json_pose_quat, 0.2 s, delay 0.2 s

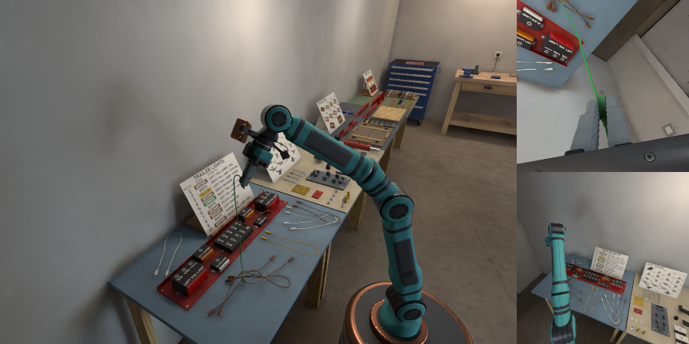R 782 62 1354, 47 30 -83, -35 93 13, 10. Base. Camera 760 895 1859, -3 -87 -49, -100 4 -1
{"arm": {"position": [0.782, 0.062, 1.354], "rotation": [0.265, -0.154, 0.945, 0.113], "gripper": 0.010}, "base": [0.000, 0.000, 0.000]}

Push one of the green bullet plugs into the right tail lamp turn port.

{"arm": {"position": [0.782, 0.059, 1.464], "rotation": [0.362, -0.039, 0.883, 0.296], "gripper": 0.000}}
